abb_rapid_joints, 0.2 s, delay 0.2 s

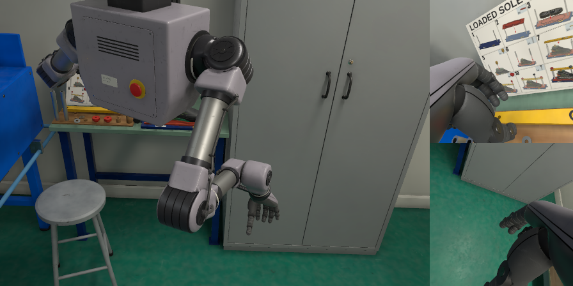R joints -50 6 130 0 -59 0, 143 -299 848, -28 -9 -96, 96 6 -29, 96, tips 15 -12 123, 26 105 124, 5 106 125, -16 106 122, -40 102 103. L joints 11 52 68 24 -57 51, 462 745 991, 6 1 -100, -53 -85 -4, 35, tips 15 -22 124, 23 -72 125, 5 -72 125, -11 -40 66, -27 -38 60. Torso joints 565. Base. Camera -737 -622 1691, 75 41 -51, 50 -86 4
T_ROB_R: MoveAbsJ [-50.4,6.2,130.2,0.1,-59.4,0.1], vmax, fine, tool0;
T_ROB_R: g_MoveTo 96.0;
T_ROB_R: Set_thumb [15.0,-12.1,123.1];
T_ROB_R: Set_index [25.9,105.4,124.4];
T_ROB_R: Set_middle [5.0,106.3,125.3];
T_ROB_R: Set_ring [-16.1,106.2,121.7];
T_ROB_R: Set_little [-39.7,102.0,103.2];
T_ROB_L: MoveAbsJ [11.0,52.2,68.0,23.6,-57.1,50.7], vmax, fine, tool0;
T_ROB_L: g_MoveTo 35.2;
T_ROB_L: Set_thumb [15.0,-21.7,123.9];
T_ROB_L: Set_index [22.7,-72.1,125.5];
T_ROB_L: Set_middle [5.0,-71.7,125.1];
T_ROB_L: Set_ring [-11.3,-40.1,65.6];
T_ROB_L: Set_little [-27.1,-37.7,59.6];
Set_torso [564.7];
Set_base [0.0,0.0,0.0];

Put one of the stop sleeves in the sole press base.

T_ROB_R: MoveAbsJ [-50.4,6.2,130.2,0.0,-59.5,0.1], vmax, fine, tool0;
T_ROB_R: Set_thumb [15.0,-12.0,123.1];
T_ROB_L: MoveAbsJ [2.6,59.5,61.5,34.7,-49.2,47.3], vmax, fine, tool0;
T_ROB_L: g_MoveTo 35.1;
T_ROB_L: Set_thumb [15.1,-21.5,123.9];
T_ROB_L: Set_index [22.6,-72.0,124.7];
T_ROB_L: Set_ring [-11.5,-39.9,65.4];
T_ROB_L: Set_little [-27.3,-37.6,59.7];
Set_base [0.1,0.0,0.0];
